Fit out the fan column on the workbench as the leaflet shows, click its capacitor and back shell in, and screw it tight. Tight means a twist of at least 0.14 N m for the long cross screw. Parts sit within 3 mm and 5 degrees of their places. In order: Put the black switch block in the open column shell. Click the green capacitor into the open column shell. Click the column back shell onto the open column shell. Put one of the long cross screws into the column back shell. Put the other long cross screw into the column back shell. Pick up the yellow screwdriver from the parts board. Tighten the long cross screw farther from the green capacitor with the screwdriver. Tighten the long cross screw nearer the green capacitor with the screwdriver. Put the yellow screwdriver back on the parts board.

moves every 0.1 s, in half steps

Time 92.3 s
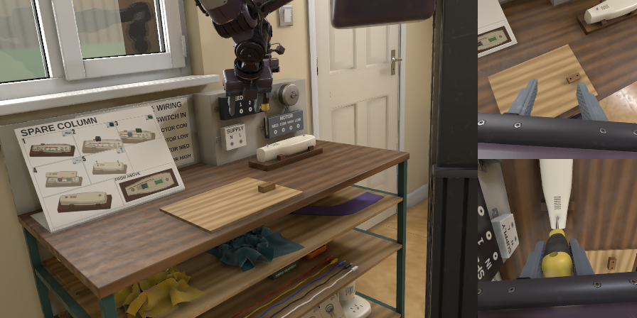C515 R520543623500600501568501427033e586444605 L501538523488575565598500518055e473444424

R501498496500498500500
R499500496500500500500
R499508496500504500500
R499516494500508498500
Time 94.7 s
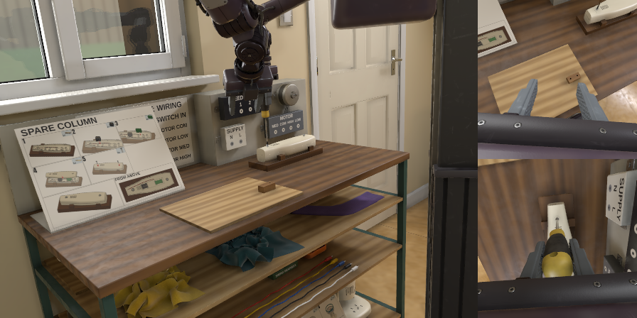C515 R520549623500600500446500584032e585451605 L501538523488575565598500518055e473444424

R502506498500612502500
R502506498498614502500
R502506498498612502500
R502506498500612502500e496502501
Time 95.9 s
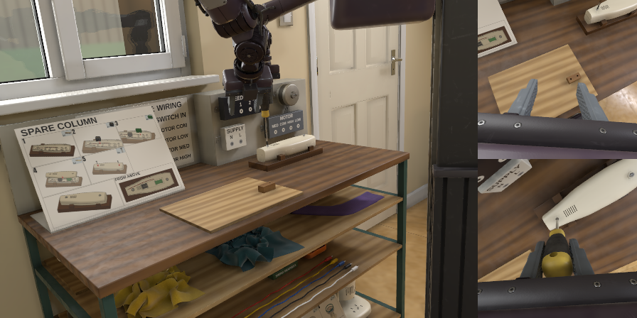C515 R520549623500600500597500524032e587454604 L501538524488575565598500518055e473444424

R502490498500452502500
R501494496500408500500e492492500
R502498498500390500500
R500498498502388500500
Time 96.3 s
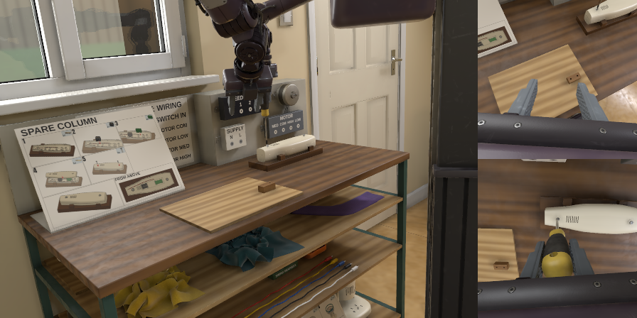C515 R520548623499600500568501574033e587453605 L501538523488575565598500518055e473443424

R501498496502388500500
R501496496500386500500
R502498498500388500500e490492500
R501498496500388500500
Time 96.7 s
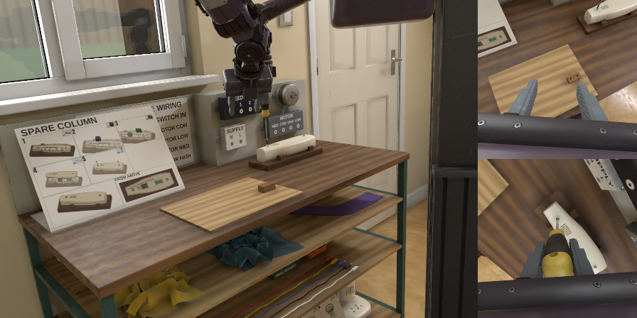C515 R520548623499600499477500597033e586452605 L501538524488575565598500518055e473443424

R499496496502386500500
R501498496502386500500
R501496496500386500500
R502496498500386500500e490490500
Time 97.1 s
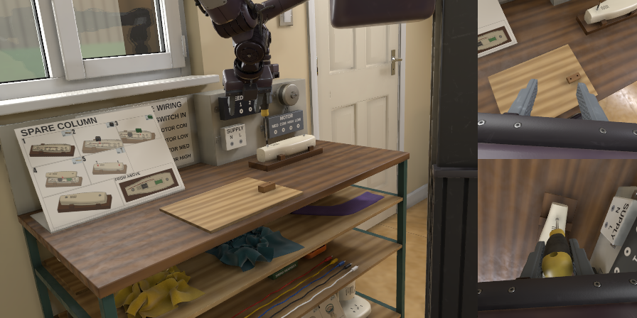C515 R519548623500600499410500544033e586451605 L501538524488575565598500518055e473443424

R503498497500386500500
R501498496500386500500
R503498495500388500500
R503496497500386502500
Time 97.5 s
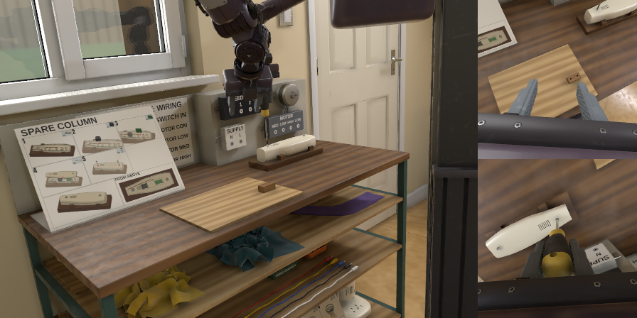C515 R520548623501600499409500459033e585449605 L501538524488575565598500518055e473443424

R502496498500386502500
R502498498500388500500
R503498497500386500500
R503498497500386500500
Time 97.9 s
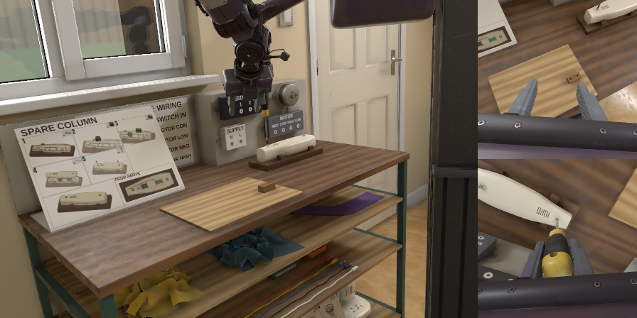C515 R520548623501600500474500403033e585449605 L501538524488575565598500518055e473443424

R502496498500386500500e491490498
R502496498500394500500
R502496498500436500500
R502498498500480500500
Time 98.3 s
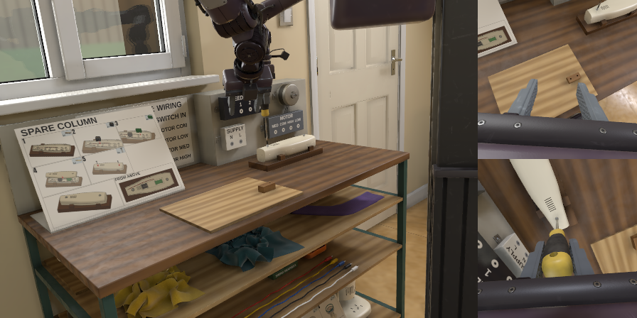C515 R520548623501600500534500406032e585448605 L501538523488575565598500518055e473444424

hold
hold
hold
R503498497500498500500
R503500497502498502500
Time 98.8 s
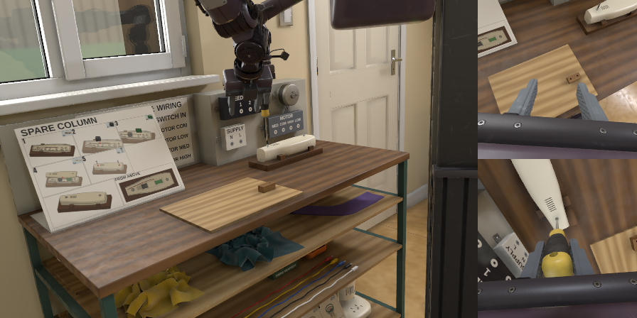C515 R520548623501600500535500406032e585448605 L501538524488575565598500518055e473444424

R503504497
R503506495
R503506497
R502506498500526500500
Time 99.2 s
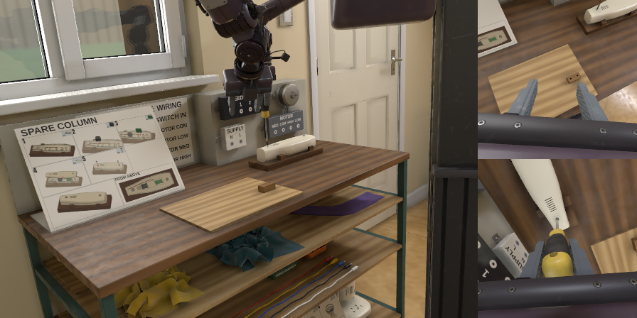C515 R520549623500600501532501405032e585448605 L501538523488575565598500518055e473444424

R502504498500572500500
R502504498500604500500
R502504498500614502500e496504501
R502504498500616502500
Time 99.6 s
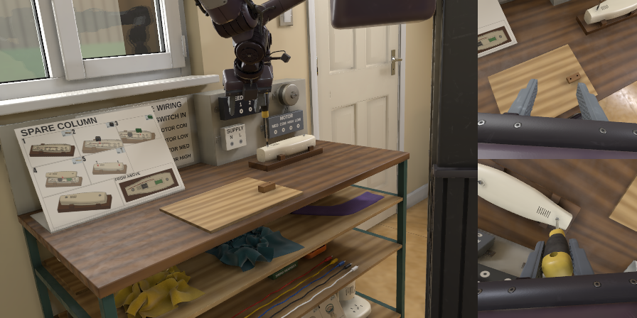C515 R520549623500600501457501410032e585449605 L501538523488575565598500518055e473444424

R502504498500616500500
R502504498498614500500
R502504498498614502500
R502504498500616502500
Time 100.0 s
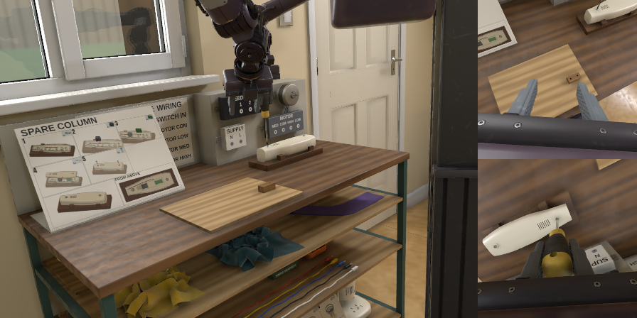C515 R520549623500600500403500476032e585451605 L501538523488575565598500518055e473444424

R502504498500614500500e494502499
R502504498498614500500
R502504498500616500500
R502504498500616502500
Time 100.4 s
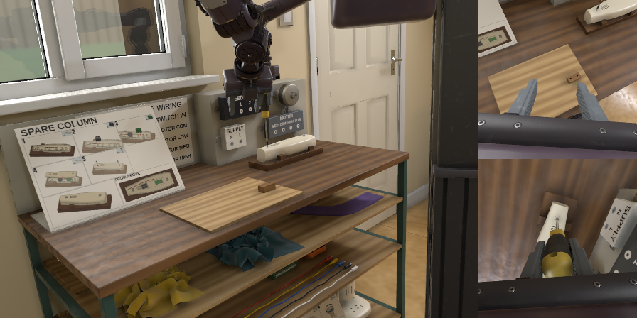C515 R520549623500600500419500559032e586452605 L501538523488575565598500518055e473444424

R502504498498614502500
R502504498498614502500
R502504498500616502500e496502501
R502504498500616502500
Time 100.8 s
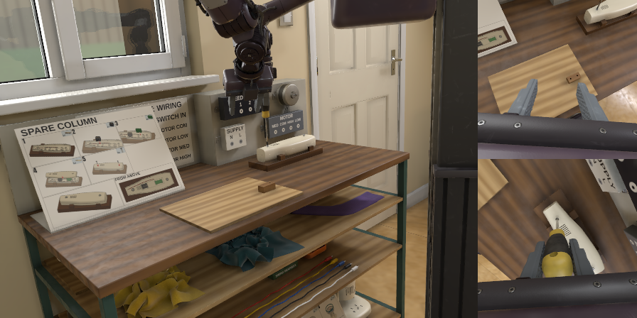C515 R520549623499600500494499600032e587452605 L501538523488575565598500518055e473444424

R502504498498614502500
R502504498498614502500
R502504498500616502500
R502504498500614502500
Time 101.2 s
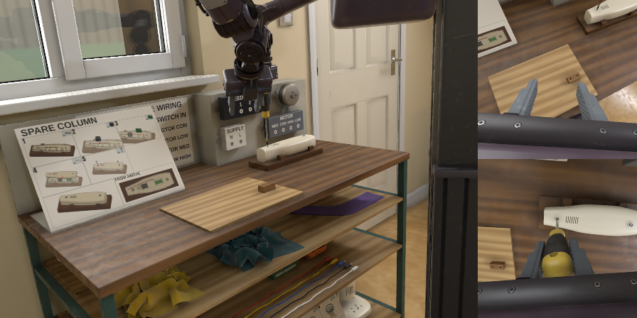C515 R520549623499600501573500568032e587454604 L501538523488575565598500518055e473444424

R502504500500614502500
R502502500500590502500e492500502
R502496498500544502500
R502492498
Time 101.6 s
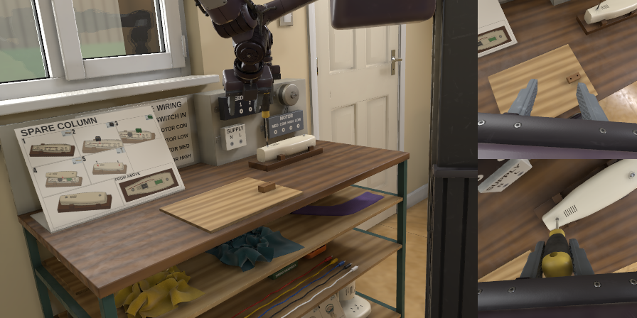C515 R520549623499600501597501523032e588454604 L501538524488575565598500518055e473444424

R502490498
R500490498502474500500
R501492496502426500500
R501496496500396500500
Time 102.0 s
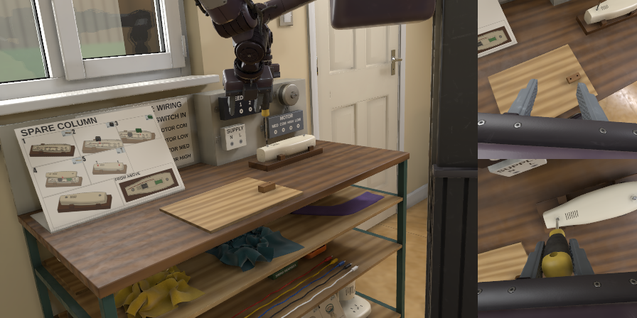C515 R520548623499600501582500557033e588453605 L501538523488575565598500518055e473444424

R502498498500390498500
R500498498502388498500
R500498498502386500500
R502498498500386500500e492492500
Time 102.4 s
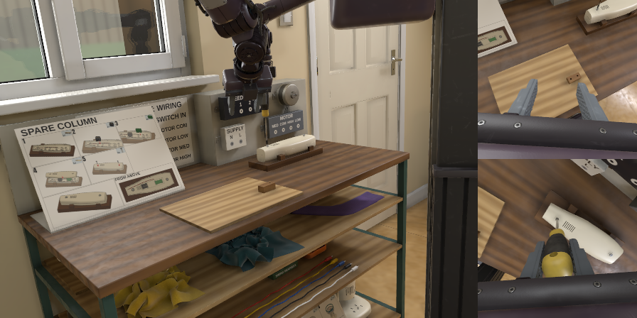C515 R520548623499600500508500600033e587453605 L501538524488575565598500518055e473444424

R501496496500388500500
R501496496502388500500
R501498496502386500500
R499498496502386500500
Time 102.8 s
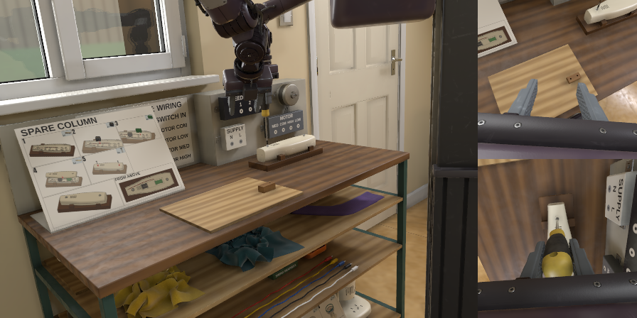C515 R520548623500600500429500571033e587452605 L501538523488575565598500518055e473443424

R502498498500386500500e492492500
R503498497500386500500
R501496496502386500500
R503496495502386500500
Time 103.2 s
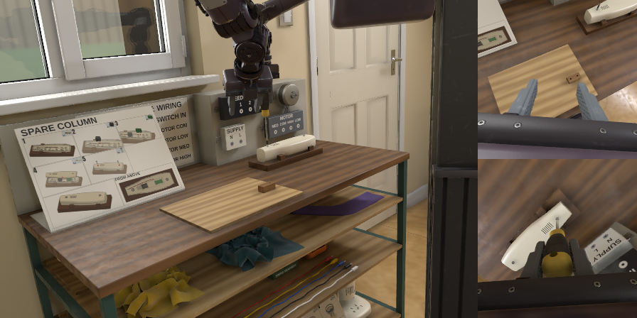C515 R520548623500600500400500501033e586451605 L501538524488575565598500518055e473444424

R502496498500388500500
R502498498500388500500e490490500
R501498496502386500500
R501496496502386500500
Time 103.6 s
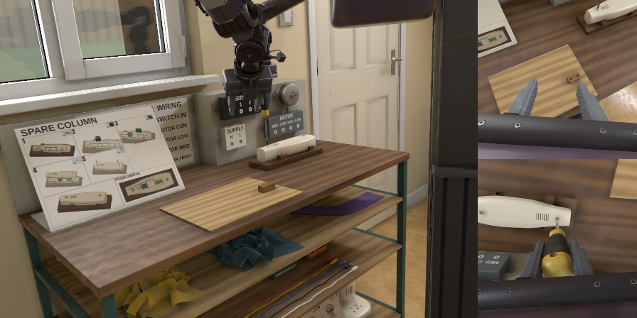C515 R520548623500600501444501417033e586449605 L501538524488575565598500518055e473443424

R503498497500386500500
R503498497500386500500
R504496499502386500500
R502496498502414500500
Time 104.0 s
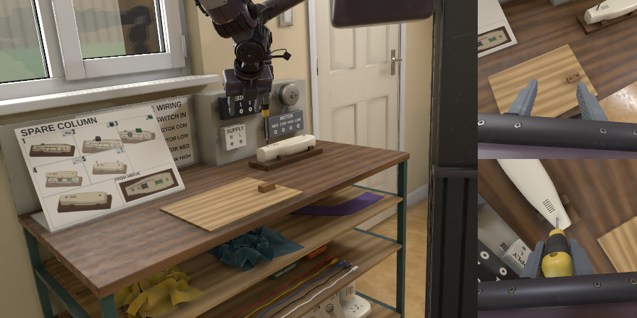C515 R520548623500600501525501403033e586449605 L501538524488575565598500518055e473443424

R502498498500460500500
hold
R502496498500498500500
hold
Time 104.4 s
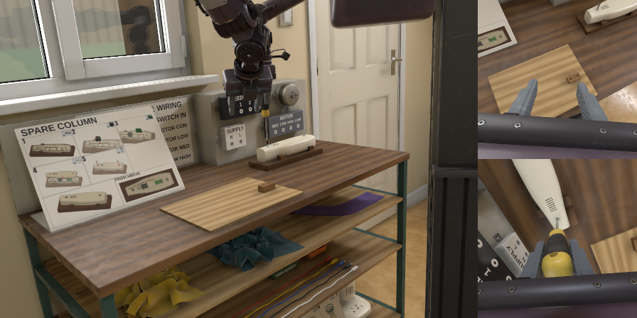C515 R520548623500600501535501406032e586449605 L501538524488575565598500518055e473443424

hold
R501502496500502500500
R501508496e482496500 Le502500502
R502508498
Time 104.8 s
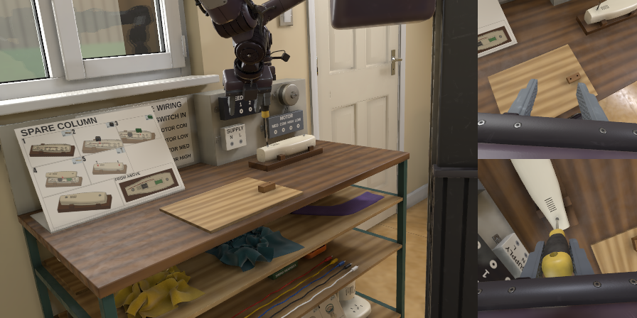C515 R520549623500600501535501406032e585448605 L501538523488575565598500518055e473443424

R502504498500508500500
R502504498500550500500
R502506498500592500500
R502506498500610500500
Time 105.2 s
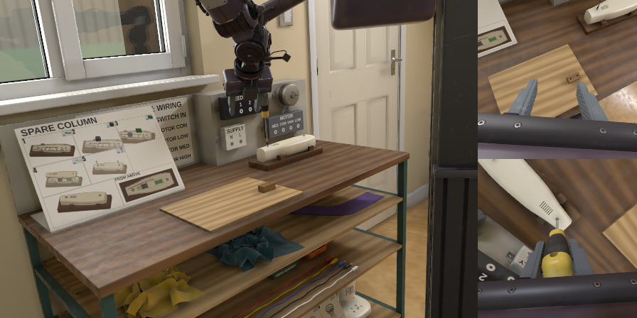C515 R520549623501600501488501401032e584449605 L501538523488575565598500518055e473443424

R502504498500616500500
R503504497500616500500
R503506497500614500500
R503504497500614502500e498504500
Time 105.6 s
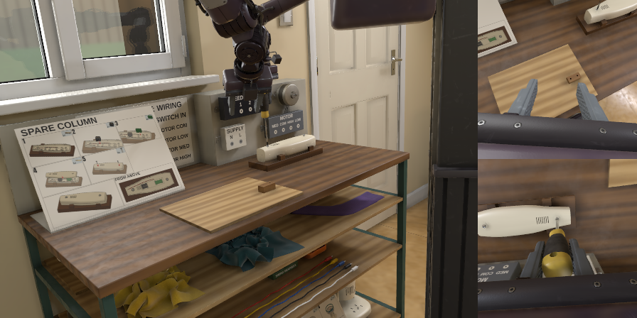C515 R519549623501600500416501446032e585451605 L501538523488575565598500518055e473443424

R503504497500616502500
R502504498498616500500
R502504498498614500500
R502504498500616500500
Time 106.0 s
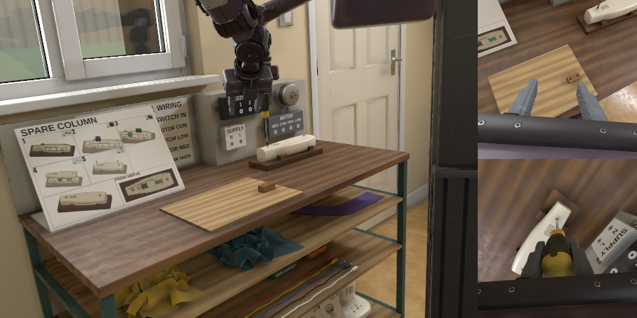C515 R519549623500600500405500530032e585452605 L501538524488575565598500518055e473443424

R502504498500616500500
R502504498498614502500e498502500
R503504497498616502500
R502504498500616502500
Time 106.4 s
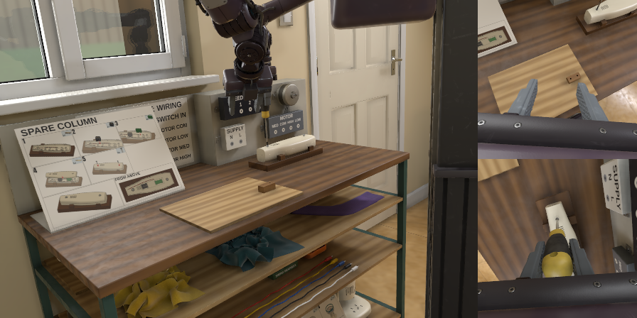C515 R520549623500600500463500593032e586453605 L501538523488575565598500518055e473443424

R502504498500614500500
R502504498498614502500
R503504497500616502500
R502504498500614502500
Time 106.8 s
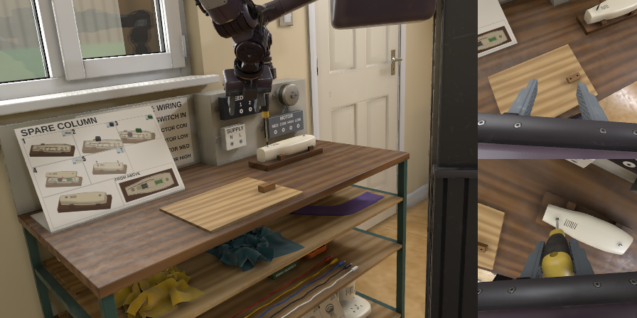C515 R520549623500600500538500592032e587454604 L501538523488575565598500518055e473443424

R502504498500614502500e494502501
R502504498500616502500
R502504498500606502500
R502500498500566502500
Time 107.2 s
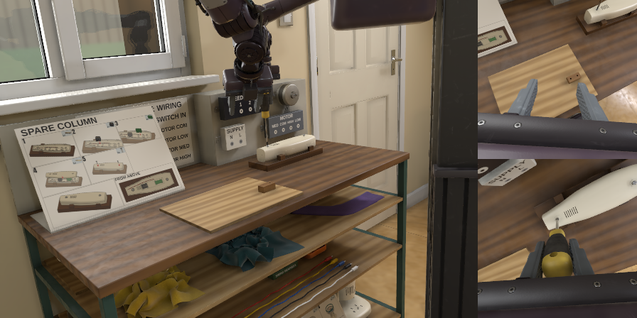C515 R520550623500600501596500527032e587455604 L501538523488575565598500518055e473443424

R502494500500524502500
R502492498
R502490498500492502500
R502490498500452502500
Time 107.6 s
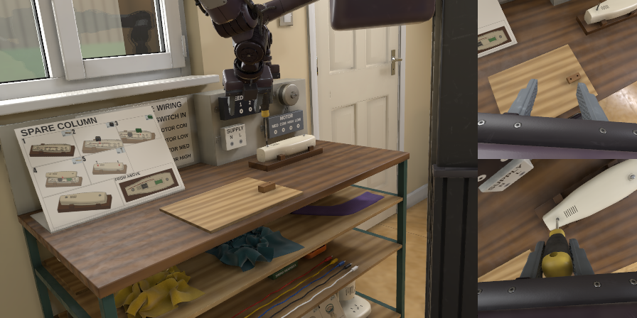C515 R520548623499600500595501530032e588455604 L501538524488575565598500518055e473443424

R501494496500408500500
R501498496502390500500
R502498498502388500500e490494500
R502498498500386498500
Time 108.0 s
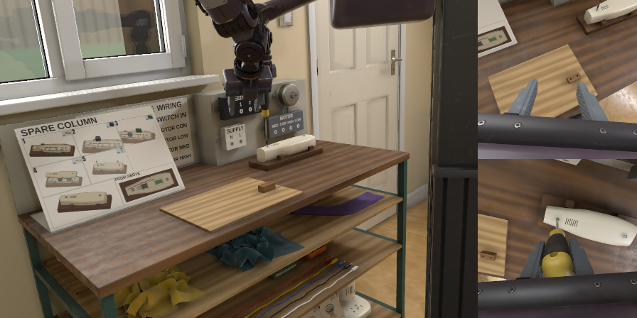C515 R520548623499600500542500591032e588454604 L501538524488575565598500518055e473443424

R502498498500386498500
R502498498502386500500
R499496496500388502500
R501496496500388500500e492492500
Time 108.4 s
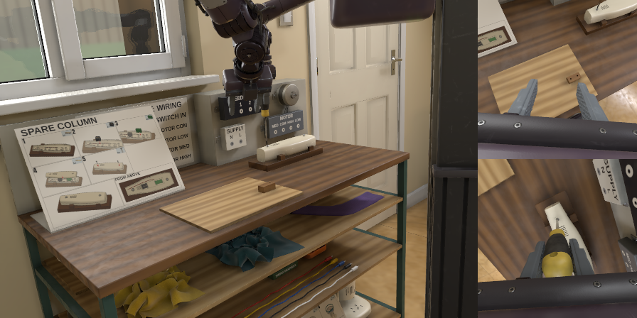C515 R519548623500600499457500590032e587453604 L501538524488575565598500518055e473443424

R503498497502386500500
R501496496500386500500
R501498496500386500500
R502498498500386500500
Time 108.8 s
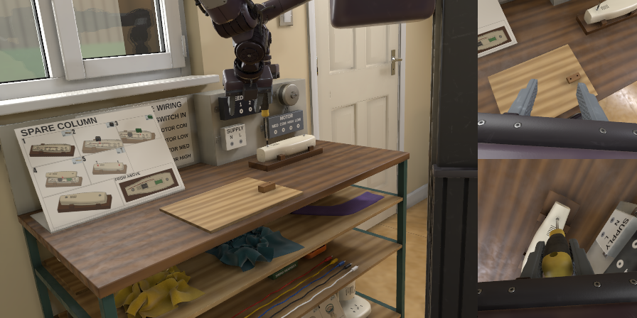C515 R520548623500600499403500523032e586452605 L501538524488575565598500518055e473443424

R502498498500386500500e490492500
R501496496500388502500
R501496496500388502500
R505498497502386500500
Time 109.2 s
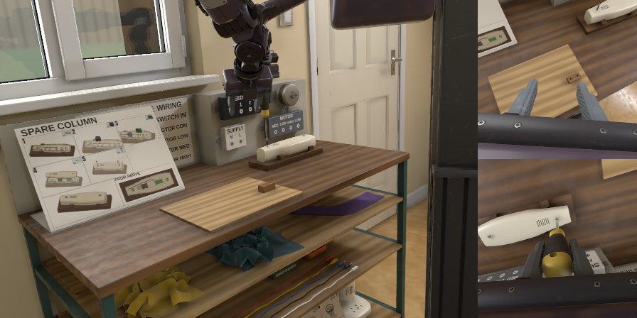C515 R520548623500600500420500440032e586451605 L501538523488575565598500518055e473443424

R503498497502386500500
R502496498500388500500e488490503
R502496498500386500500
R502496498500386500500
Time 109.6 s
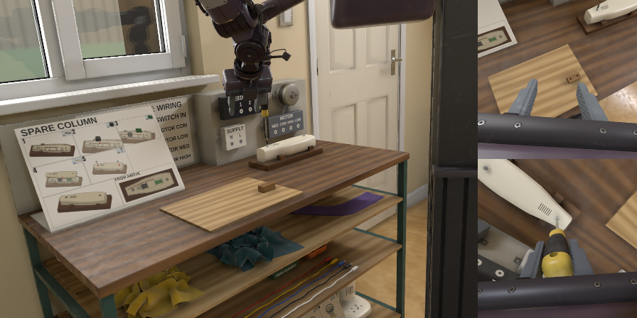C515 R520548623500600500495500400032e585449605 L501538524488575565598500518055e473443424

R503498497500394500500
R502498498500436500500
R502498498500478500500
hold
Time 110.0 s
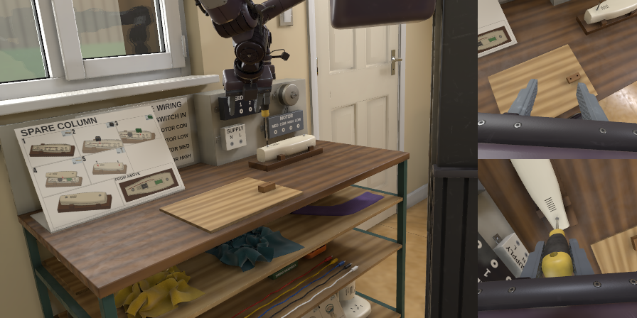C515 R520548623500600500534500406032e585449605 L501538524488575565598500518055e473443424

hold
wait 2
R503496495
R503494493
hold
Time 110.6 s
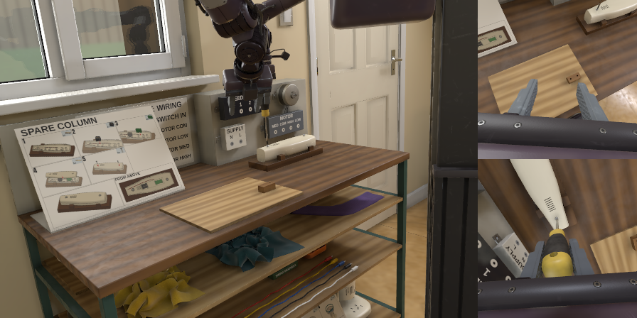C515 R520548622500600500534500406032e586449605 L501538524488575565598500518055e473443424

hold
hold
R502504498
R502510500502498500500
R502510500
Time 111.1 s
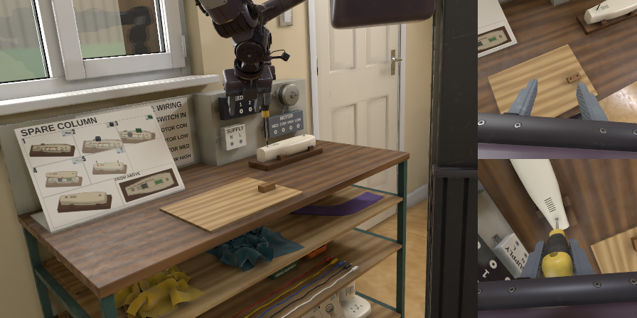C515 R520549623500600501535501406032e585449605 L501538524488575565598500518055e473443424

R502508498500508500500
R502506498500550500500
R502506500498592500500
R502506500498610500500e494504499
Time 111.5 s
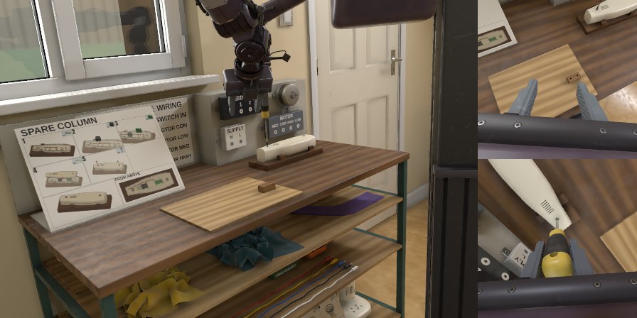C515 R520550623501600501499501400032e584450605 L501538523488575565598500518055e473443424

R502506498500614500500
R501506496500616500500
R503506495500616502500
R503506497500614502500
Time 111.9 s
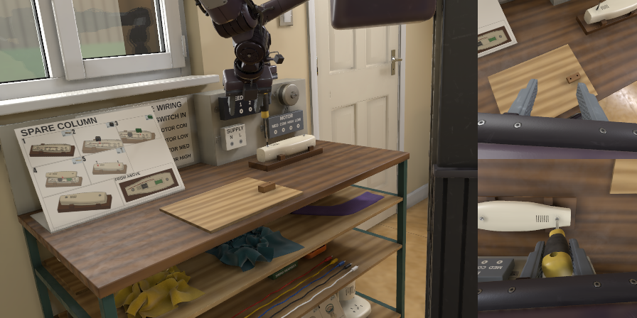C515 R519550623501600500430501429032e585451605 L501538523488575565598500518055e473443424

R502506498500614500500
R502506498500616500500e494504499
R502506498500616500500
R502506498498614502500
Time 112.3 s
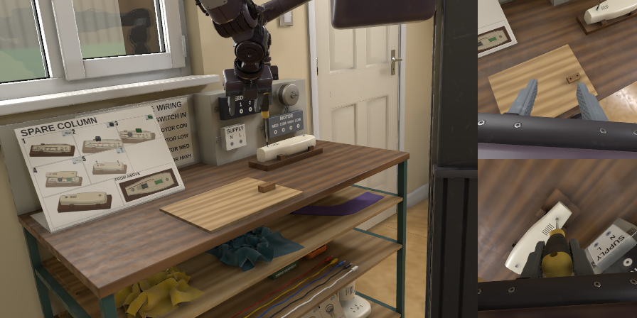C515 R519550623501600500402501519032e585452605 L501538523488575565598500518055e473443424

R502506498500614502500
R502506498500616502500
R502506498498616502500e496502501
R502506500498616502500
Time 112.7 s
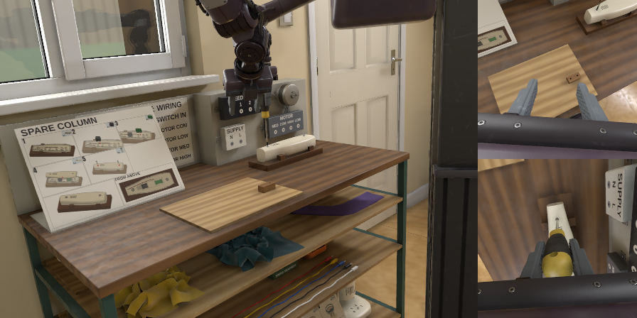C515 R519550623500600500443500582032e586453605 L501538523488575565598500518055e473443424

R502506498500616502500
R502506498500616502500
R502506498500614502500
R502506498500614502500
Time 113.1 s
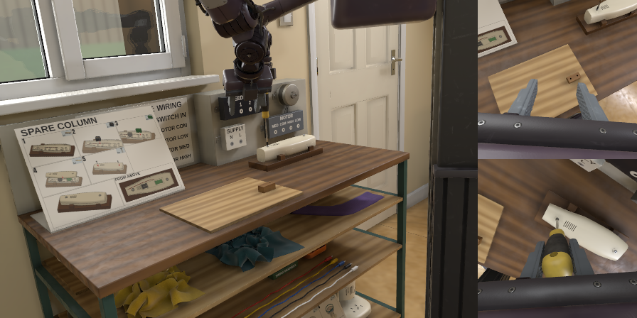C515 R520550623500600501537499593032e586454604 L501538523488575565598500518055e473443424

R502506498500614502500
R502506500500616502500e496500501
R502504500500608502500
R502500498500566502500
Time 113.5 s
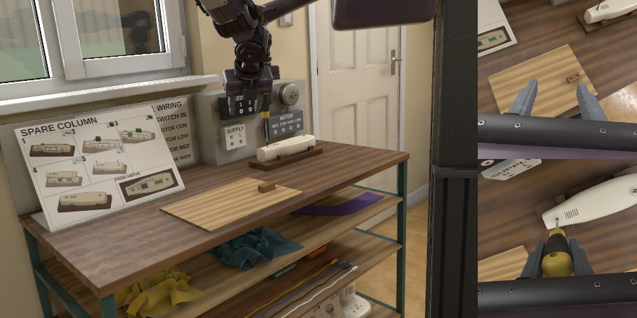C515 R520550623500600501595500533032e586455604 L501538523488575565598500518055e473444424

R502496498500522502500
R502492498
R502490498500492502500
R501490496502452502500
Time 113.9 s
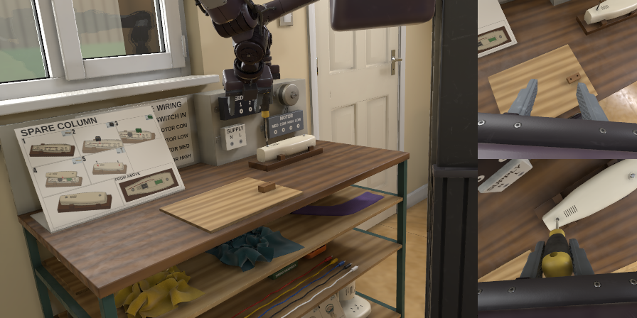C515 R520549623500600500597500526032e587455604 L501538524488575565598500518055e473444424

R501494496502410500500
R502498498500392498500
R500498498500388498500
R500498498500386500500
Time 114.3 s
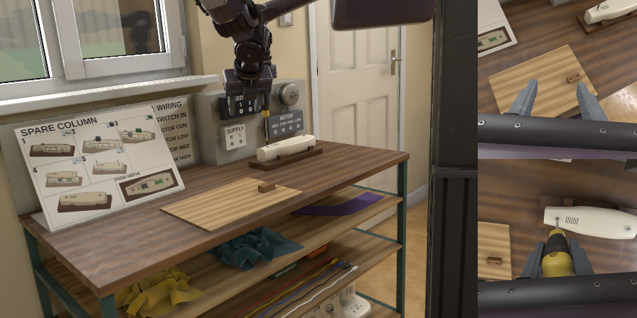C515 R520549623500600500551500586032e587454605 L501538523488575565598500518055e473444424

R502498498500386500500e490492500
R501498496500386500500
R501496496502386500500
R503498495502388500500
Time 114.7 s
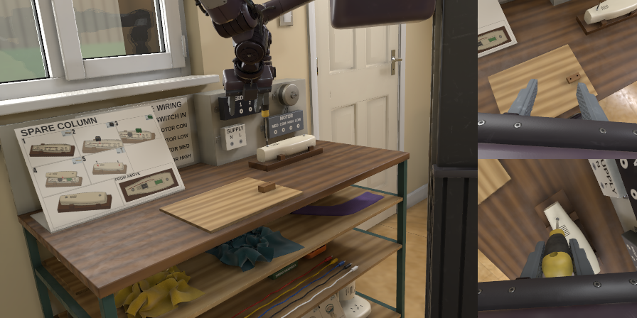C515 R519549623500600500466500594032e586453605 L501538524488575565598500518055e473443424

R501496496500386500500
R501498496500386500500
R502498498500388500500
R502498498500386500500e490490500
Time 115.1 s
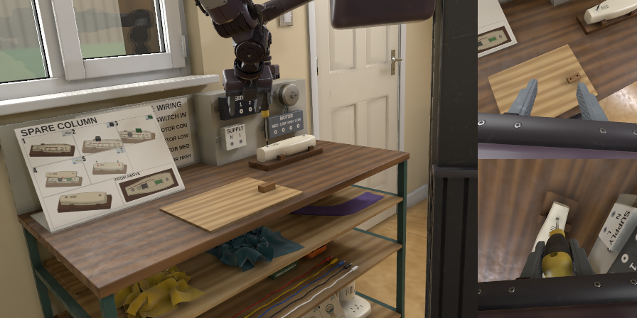C515 R520549623500600500406500534032e586453605 L501538524488575565598500518055e473443424

R501496496500386500500
R501496496502386500500
R503498495502386500500
R503498497500388500500
